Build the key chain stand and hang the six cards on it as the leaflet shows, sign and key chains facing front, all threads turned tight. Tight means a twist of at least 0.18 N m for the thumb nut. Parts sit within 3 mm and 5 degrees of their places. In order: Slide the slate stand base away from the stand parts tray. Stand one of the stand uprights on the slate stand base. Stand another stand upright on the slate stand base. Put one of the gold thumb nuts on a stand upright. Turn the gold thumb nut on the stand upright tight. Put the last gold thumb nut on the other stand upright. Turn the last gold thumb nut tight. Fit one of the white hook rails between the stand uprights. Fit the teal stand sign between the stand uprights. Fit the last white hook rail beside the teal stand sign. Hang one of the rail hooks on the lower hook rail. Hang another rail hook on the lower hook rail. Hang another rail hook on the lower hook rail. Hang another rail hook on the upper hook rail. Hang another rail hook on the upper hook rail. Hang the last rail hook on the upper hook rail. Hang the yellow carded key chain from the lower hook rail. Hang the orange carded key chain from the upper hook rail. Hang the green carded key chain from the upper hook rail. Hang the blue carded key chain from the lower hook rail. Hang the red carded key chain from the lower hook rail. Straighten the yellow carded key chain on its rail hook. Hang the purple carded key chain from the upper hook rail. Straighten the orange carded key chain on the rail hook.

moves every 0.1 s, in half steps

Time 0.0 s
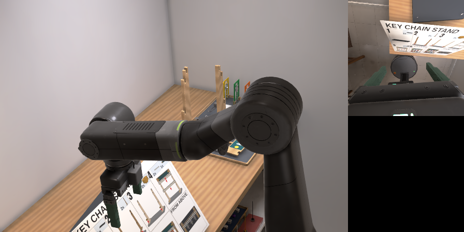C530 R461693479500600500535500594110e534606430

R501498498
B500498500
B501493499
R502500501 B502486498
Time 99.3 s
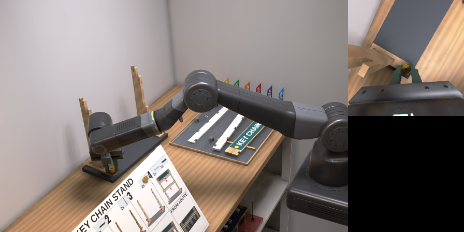C530 R426765616501596529600499500023e509673582

hold
R499498496498520501500
R499498496500538500500
R499498496500546500500
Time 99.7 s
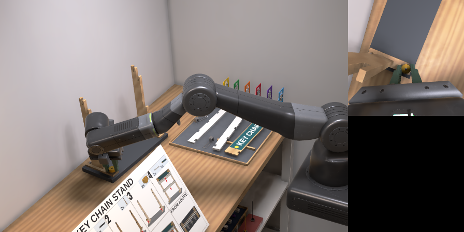C530 R426765616506595529599499483023e508676582

R499498496498544501500
R499498496498530501500
hold
R498498497500504503500
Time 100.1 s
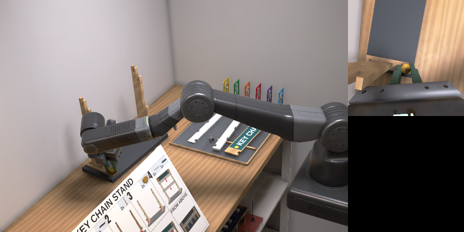C530 R426765616511595528594499467024e506682582

hold
hold
R498498497500502503510
hold
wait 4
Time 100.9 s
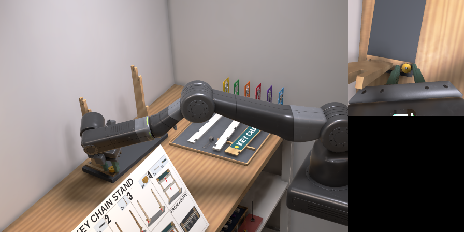C530 R426765616510596528594499467034e506682582

hold
hold
hold
hold
hold
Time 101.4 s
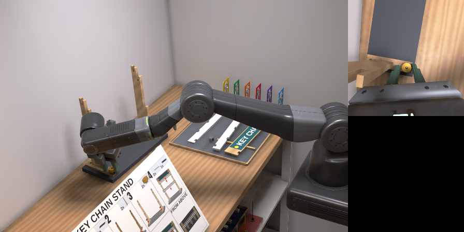C530 R425765616510596528594500466034e506682582

R502482496
R503466495499498498500
R519452505498490497500
R540452522498480494466
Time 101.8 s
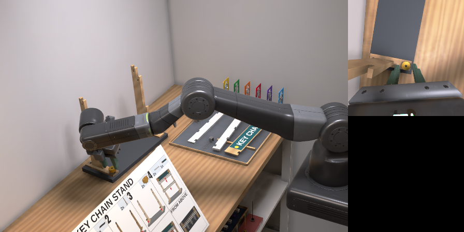C530 R426760615510596527595499467034e508677582

R569454545497466490500
R591464564495454484500
R604468574494450482500
R605472575494450482500
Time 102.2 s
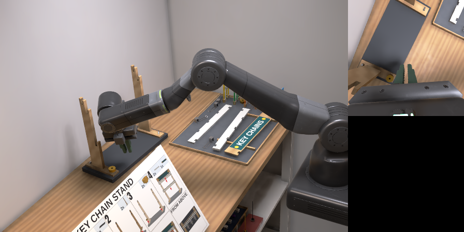C530 R444751628511596527599488499000e517656588

R605476575495450481500
R606482577495448481500
R608488576495448481500
R608492576495448481500
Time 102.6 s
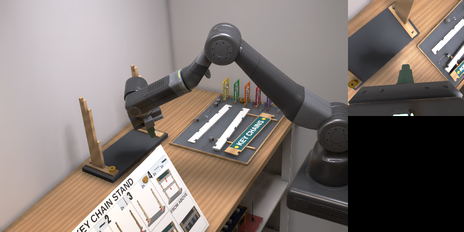C530 R463748642513595528592478532000e529642597

R606498574496446478500
R606504574494446477500
R608508576494446477500
R608510576496446475500
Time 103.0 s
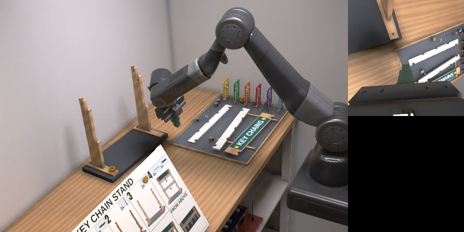C530 R485748657517594529568467566000e538634605

R609510574497446474500
R609512574498446471500
R611512576498448468500
R611512576501450466500
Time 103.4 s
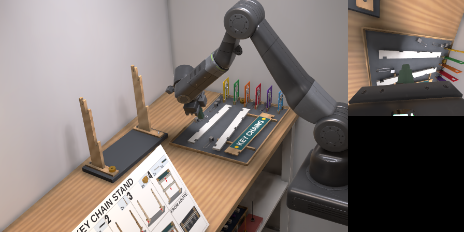C530 R511751676523591535525460588000e546631614

R609510577503450462500
R609510577503450459500
R610510579507452457500
R607508578508452455500
